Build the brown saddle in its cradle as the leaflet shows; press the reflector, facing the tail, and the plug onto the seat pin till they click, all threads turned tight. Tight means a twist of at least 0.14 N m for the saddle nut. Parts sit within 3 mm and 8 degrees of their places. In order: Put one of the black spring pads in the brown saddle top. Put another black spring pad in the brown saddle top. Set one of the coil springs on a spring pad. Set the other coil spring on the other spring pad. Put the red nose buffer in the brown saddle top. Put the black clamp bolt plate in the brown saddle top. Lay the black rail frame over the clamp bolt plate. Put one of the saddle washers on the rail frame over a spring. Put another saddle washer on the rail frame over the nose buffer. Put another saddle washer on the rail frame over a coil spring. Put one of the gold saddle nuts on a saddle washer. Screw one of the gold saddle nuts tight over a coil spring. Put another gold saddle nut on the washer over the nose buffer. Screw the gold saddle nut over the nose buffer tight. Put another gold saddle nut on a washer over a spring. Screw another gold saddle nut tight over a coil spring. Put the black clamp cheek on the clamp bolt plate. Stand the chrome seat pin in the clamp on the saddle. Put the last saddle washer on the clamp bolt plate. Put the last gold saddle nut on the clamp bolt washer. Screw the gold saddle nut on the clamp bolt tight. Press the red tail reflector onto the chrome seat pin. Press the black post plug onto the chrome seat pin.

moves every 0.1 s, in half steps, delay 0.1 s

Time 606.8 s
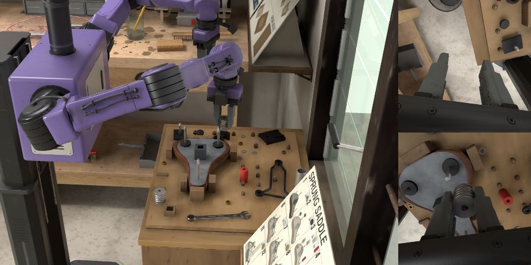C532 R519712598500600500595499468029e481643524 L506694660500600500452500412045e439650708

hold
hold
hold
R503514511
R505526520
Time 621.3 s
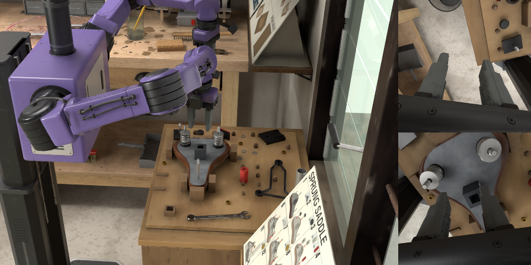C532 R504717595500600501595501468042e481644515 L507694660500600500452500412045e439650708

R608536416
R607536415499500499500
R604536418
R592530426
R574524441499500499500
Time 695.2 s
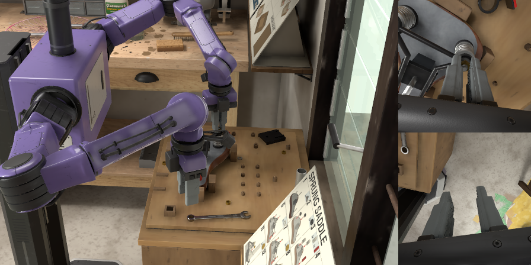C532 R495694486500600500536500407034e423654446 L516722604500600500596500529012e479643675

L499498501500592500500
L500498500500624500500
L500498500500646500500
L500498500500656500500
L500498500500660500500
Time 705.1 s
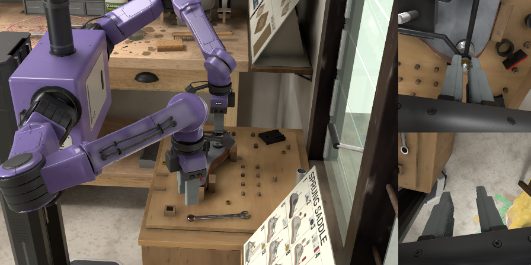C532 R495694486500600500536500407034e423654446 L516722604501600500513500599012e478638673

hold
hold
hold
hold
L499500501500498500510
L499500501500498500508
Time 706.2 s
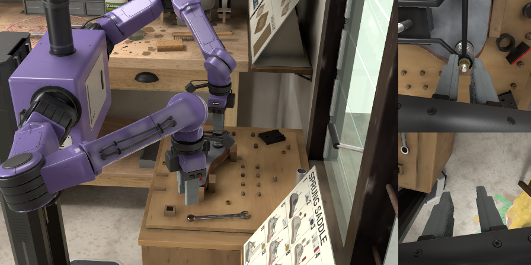C532 R495694486500600500536500407034e423654446 L516722604500600500521500598020e478638673

L500500500500408500500
L500500500500376500500
L500500500500354500500
L500500500500344500500
L500500500500340500500
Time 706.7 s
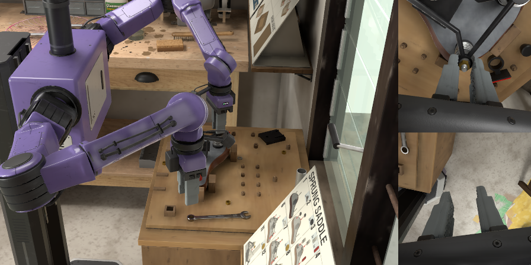C532 R495694486500600500536500407034e423654446 L516722604500600500454500589020e478638673

L500500500500338500500
L500500500500338500500
L499500501500338500500
L499500501500338500500
L499500501500338500500
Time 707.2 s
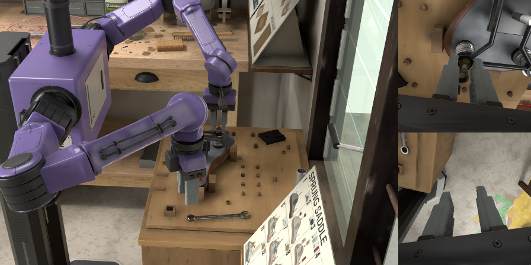C532 R495694486500600500536500407034e423654446 L516722604500600500400500501020e479639673

L500500500500338500500
L500500500500338500500
L500500500500338500500
L500500500500338500500
L500500500500338500500
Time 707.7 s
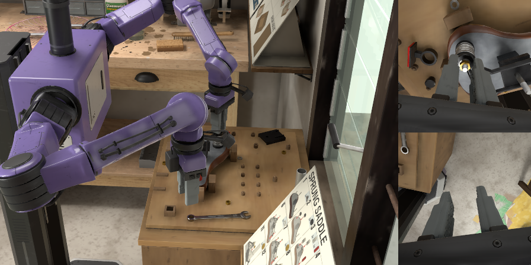C532 R495694486500600500536500407034e423654446 L516722604499600500453500412020e479640674

L500500500500338500500
L500500500500336500500
L500500500501336501500
L500500500501338501500e501500499
L500500500501338501500
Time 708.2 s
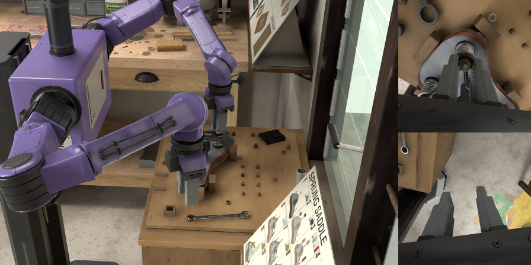C532 R495694486500600500536500407034e423654446 L516723604500600499557500418020e479642675

L500498500500338500500
L500498500500342500500
L500500500500362500500
L500500500500390500500
L500500500500428500500
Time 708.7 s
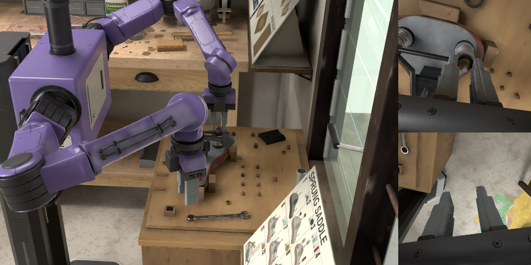C532 R495694486500600500536500407034e423653446 L516722604500600499600500506020e479642675

L500500500500462500480
hold
hold
hold
hold
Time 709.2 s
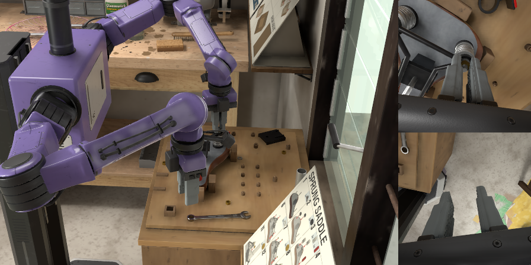C532 R495694486500600500536500407034e423653446 L516722604500600499596500529012e479643675

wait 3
L500502500
hold
hold
L500502500500524500500
L500502500500552500500
L500502500500592500500
L500502500500624500500
L500502500500646500500
L500502500500658500500
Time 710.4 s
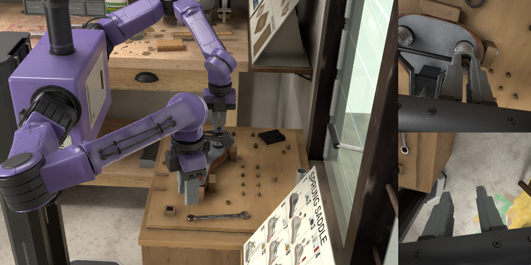C532 R495694486500600500536500407034e423653446 L516722604500600499600500491012e479642675

L500502500500662500500
L500502500500664500500
L500502500500664500500
L499502501499664499500
L499502501499664499500
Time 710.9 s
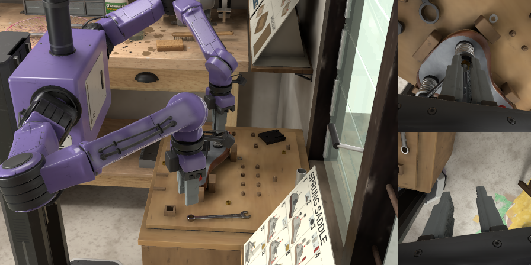C532 R495694486500600500536500407034e423653446 L516722604499600500540500408012e479641674

L499502501499662499500
L499502501500662500500
L499502501500662500500
L499502501500662500500
L500502500500662500500
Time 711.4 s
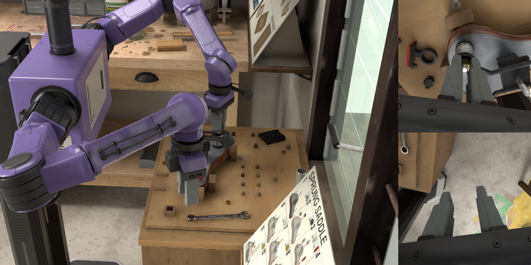C532 R495694486500600500536500407034e423653446 L516722604500600500437500422012e479640673

L500502500500662500500
L500502500500662500500
L500502500500662500500
L500502500500662500500
L500502500500662500500
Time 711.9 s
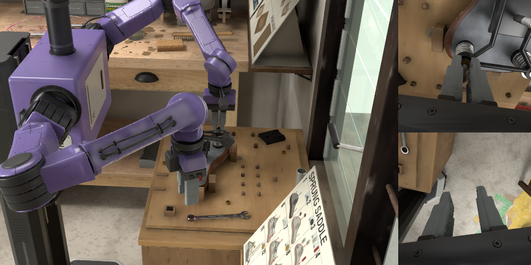C532 R495694486500600500536500407034e423653446 L516723604500600500402500520012e479639673

L500502500500662500500
L500502500500662500500
L500502500500658500500
L500502500500638500500
L500502500500612500500
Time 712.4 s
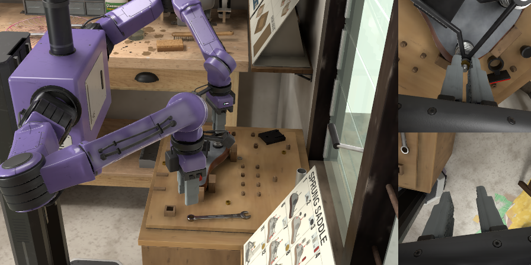C532 R495694486500600500536500407034e423653446 L516723604501600500472500596012e478638673

L500502500500572500500
hold
hold
hold
hold
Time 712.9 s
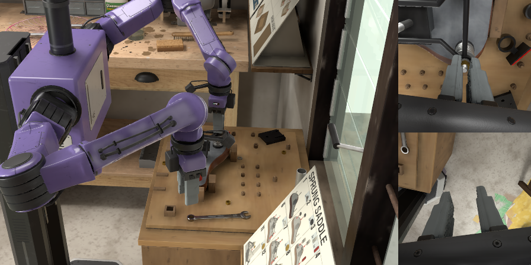C532 R495694486500600500536500407034e423653446 L516723604501600500522500598012e478638673

hold
L500502500500500500510
L500502500500500500508
hold
hold
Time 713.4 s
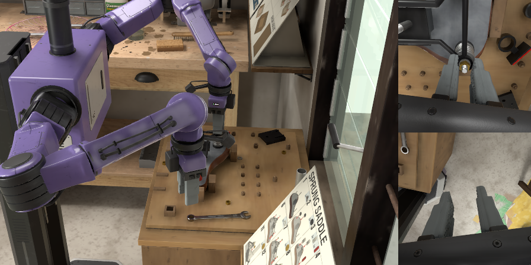C532 R495694486500600500536500407034e423653446 L516723604501600500523500597020e478638673

L500500500500496500500
L500500500500476500500
L500500500500448500500
L500500500500408500500
L500500500500376500500
L500500500500354500500
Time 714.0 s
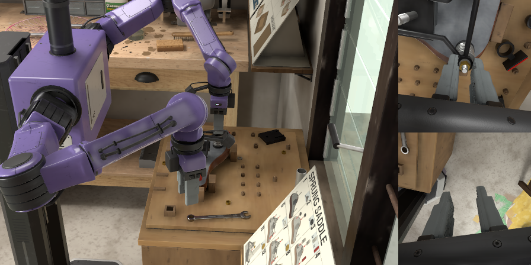C532 R495694486500600500536500407034e423653446 L516723604501600500501500600020e478638673

L500498500500344500500
L500498500500340500500
L500500500500338500500
L500500500500338500500
L499500501500336500500
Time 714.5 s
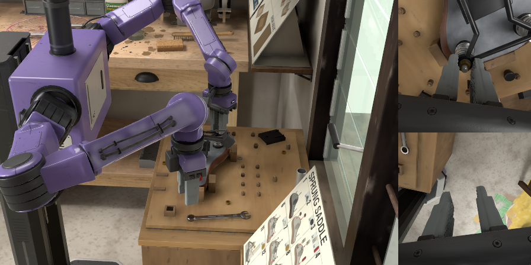C532 R495694486500600500536500407034e423653446 L516723604500600501415500553020e479639673

L499500501500338500500
L499500501500338500500
L500500500500338500500
L500500500500338500500
L500500500500338500500
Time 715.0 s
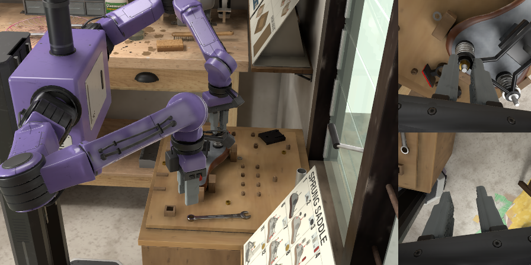C532 R495694486500600500536500407034e423653446 L516723604500600501414500449020e479640673

L500500500500338500500
L500500500500338500500
L500500500500336500500
L500500500500336500500e500500500
L500500500500338500500
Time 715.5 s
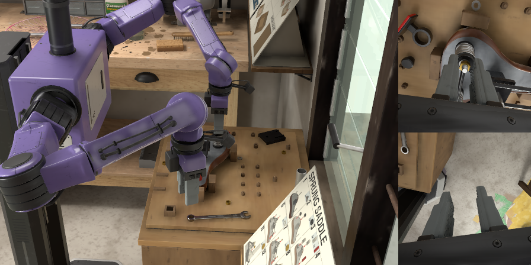C532 R495694486500600500536500407034e423653446 L516723604499600500505500400020e479641674

L500500500500338500500
L500500500500338500500
L500500500501338501500
L500500500501342501500
L500500500500362500500
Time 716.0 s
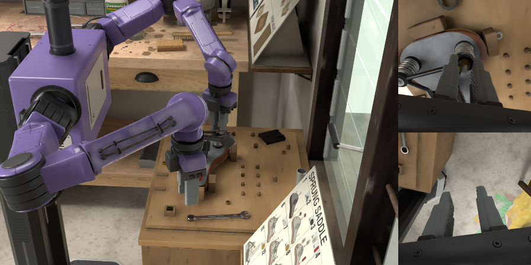C532 R495694486500600500536500407034e423653446 L516723604500600499591500459020e479642675

L500500500500390500500
L500500500500428500500
L500500500500462500480
L500500500500484500500
hold
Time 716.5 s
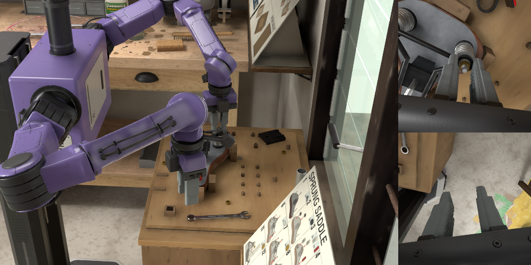C532 R495694486500600500536500407034e423653446 L516723604500600500596500527012e479643675

hold
hold
hold
L499500501500522500500
L499500501500548500500
L499500501500586500500
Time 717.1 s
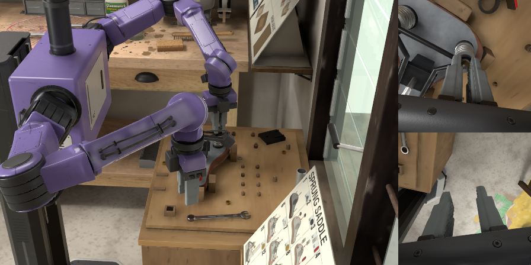C532 R495694486500600500536500407034e423653446 L516723604500600500596500528012e479643675

L500500500500616500500
L500500500500636500500
L500500500500644500500
L500500500500648500500
L500500500500650500500
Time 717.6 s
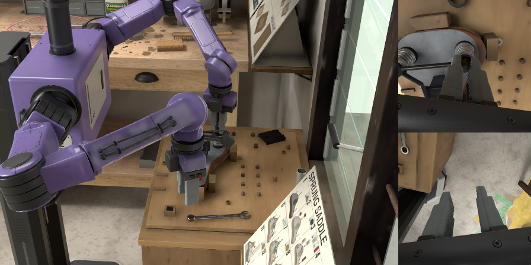C532 R495694486500600500536500407034e423653446 L516723604500600500590500457012e479642674

L500500500500650500500
L500500500500650500500
L500500500500650500500
L500500500499650501500
L500500500499650501500
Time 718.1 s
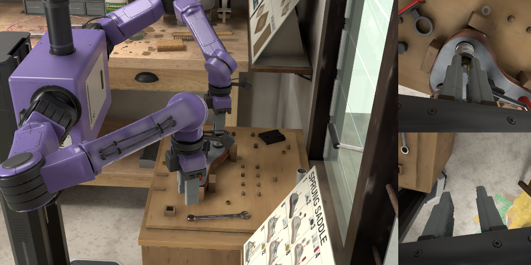C532 R495694486500600500536500407034e423653446 L516723604500600501512501401012e479640673

L500500500499650501500
L500500500499650499500
L500500500499650499500
L500500500500650500500
L500500500500650500500
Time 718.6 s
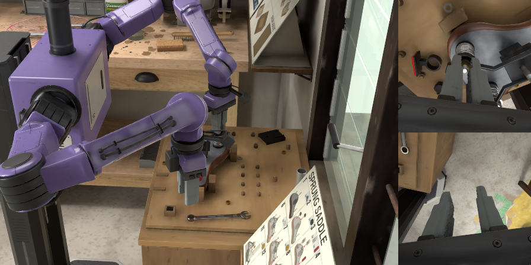C532 R495694486500600500536500407034e423653446 L516723604500600500422500437012e479639673

L500500500500650500500
L500500500500650500500
L500500500500650500500
L500500500500650500500
L500500500500650500500
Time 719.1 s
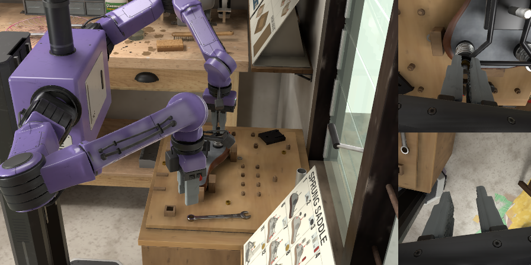C532 R495694486500600500536500407034e423653446 L516723604501600500405500532012e479638673

L500500500500650500500
L500500500500650500500
L500500500500646500500
L500500500500628500500
L500500500500602500500
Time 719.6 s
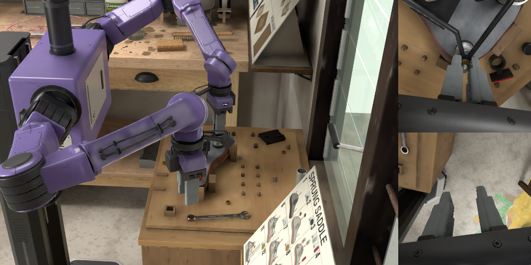C532 R495694486500600500536500407034e423653446 L516723604501600500477500597012e478638673

L500500500500566500500
hold
hold
hold
L500500500500502500500
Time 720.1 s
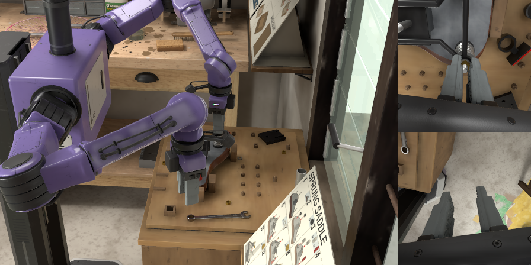C532 R495694486500600500536500407034e423653446 L516723604501600500522500597012e478638673

hold
hold
L500500500500500500510
L500500500500500500508
hold
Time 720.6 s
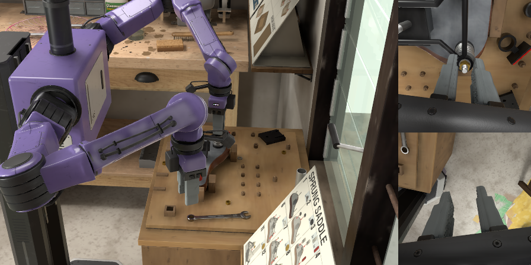C532 R495694486500600500536500407034e423653446 L516723604501600500523500597022e478638673

hold
L499500501500496500500
L499500501500478500500
L500500500500454500500
L500500500500418500500
L500500500500388500500
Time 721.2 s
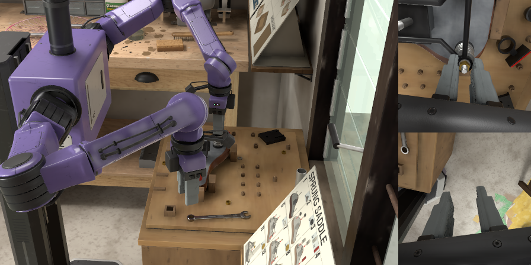C532 R495694486500600500536500407034e423653446 L516723604501600500514500599020e478638673

L500500500500368500500
L500498500500360500500
L500498500500356500500
L500498500500354500500
L500500500500354500500
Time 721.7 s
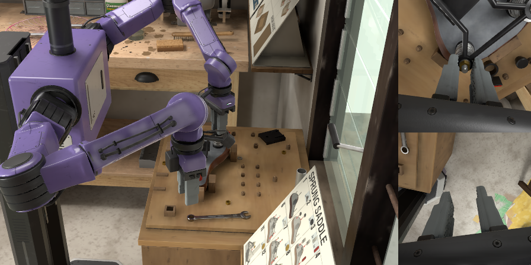C532 R495694486500600500536500407034e423653446 L516723604500600500437500577020e479638673

L500500500500354500500
L499500501500354500500
L499500501500354500500
L499500501500354500500
L500500500500354500500
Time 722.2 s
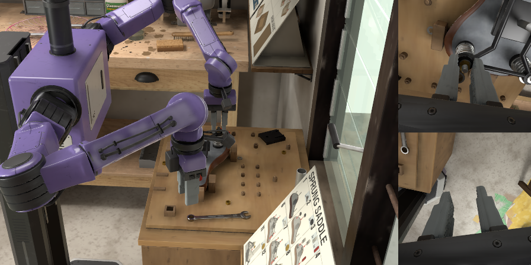C532 R495694486500600500536500407034e423653446 L516723604500600501400500490020e479639673

L500500500500354500500
L500500500500358500500
L500500500500376500500
L500500500500400500500
L500500500500436500500
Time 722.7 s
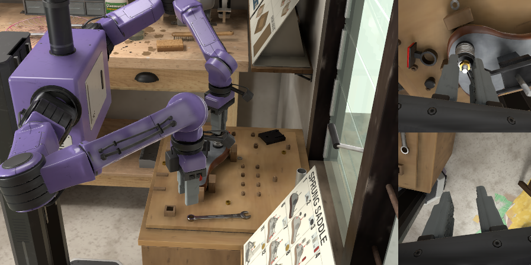C532 R495694486500600500536500407034e423653446 L516723604499600500451500413020e479640674

L500500500500466500480
hold
hold
hold
hold
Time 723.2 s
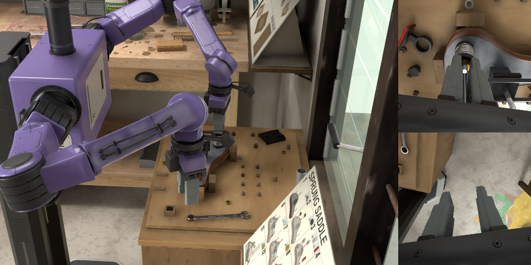C532 R495694486500600500536500407034e423653446 L516723604499600500477500403012e479641674

hold
L500500500500514500500
L500500500500528500500
L500500500500550500500
L500500500500566500500
L500500500500566500500
L500500500500560500500
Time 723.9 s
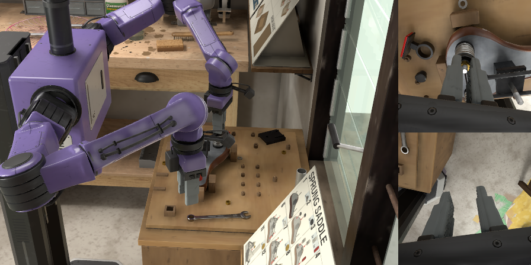C532 R495694486500600500536500407034e423653446 L516723604499600500457500410012e479641674

L500500500500552500500
L500500500500550500500
L500500500500552500500
L500500500499552499500
L500500500499552499500
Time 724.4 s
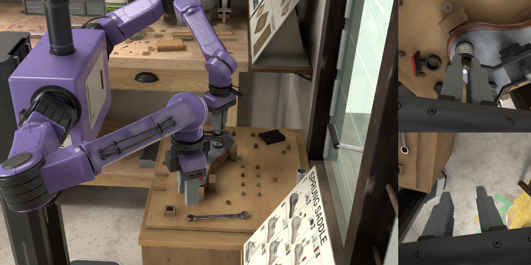C532 R495694486500600500536500407034e423653446 L516723604499600500427500432012e479640673

L500500500500552500500
L500500500500552500500
L500500500500550500500
L499500501500542500500
L499500501500532500500
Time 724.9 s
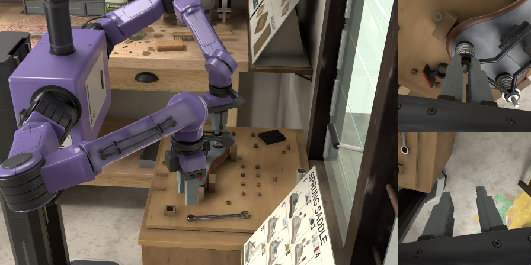C532 R495694486500600500536500407034e423653446 L516723604499600500408500461012e479640673

L499500501500524500500
L499500501500520500500
L499500501500520500500
L499500501500518500500
L499500501500518500500
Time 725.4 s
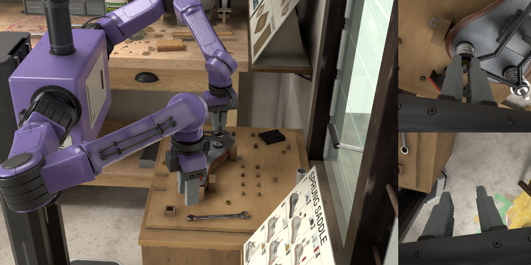C532 R495694486500600500536500407034e423653446 L516723604500600501403500478012e479639673

L500500500500498500500
hold
hold
hold
L500500500
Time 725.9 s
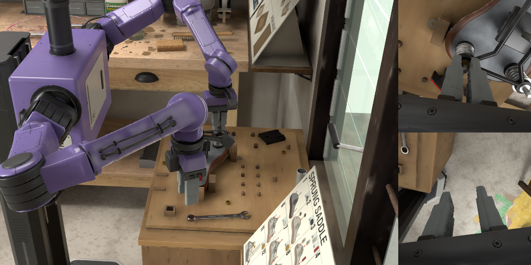C532 R495694486500600500536500407034e423653446 L516723604500600501402500480012e479639673

L500500500500498500510
L500500500500498500508
hold
hold
hold
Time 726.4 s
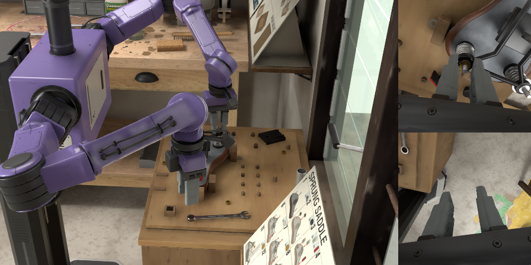C532 R495694486500600500536500407034e423653446 L516723604500600501402500479020e479639673

hold
L500468500
L500440494500498500505
L504432460500486500500
L506448420500474500506
L508478381500462500500
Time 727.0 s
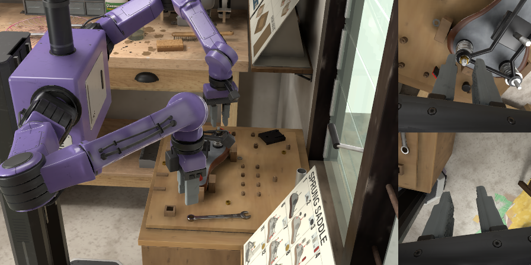C532 R495694486500600500536500407034e423653446 L517716601500600500403500476031e478637673

L512504362500456500503
L512524353500454500500
L512540356499452499500
L510552360499454499500
L510564363497454497500
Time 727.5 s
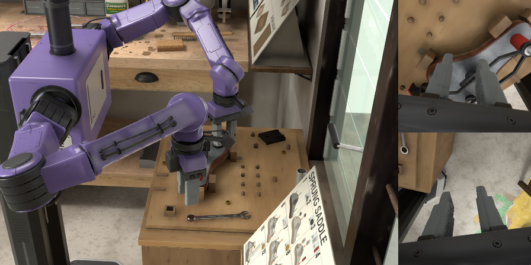C532 R495694486500600500536500407034e423653446 L519717575499600501414500449034e486638651

L510574366497456497500
L510578372497458497500
L508572387499464499500
L506560408499470499500
L504540441
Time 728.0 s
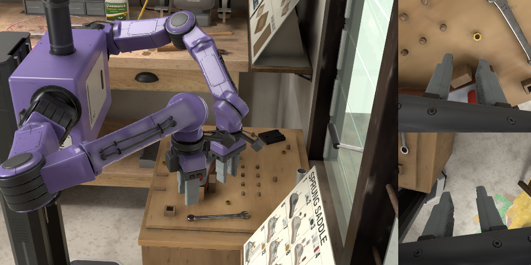C532 R495694486500600500536500407034e423653446 L521731551499600501432500427034e489650626

hold
L502510490499496499500
L501502499499498499500
hold
hold
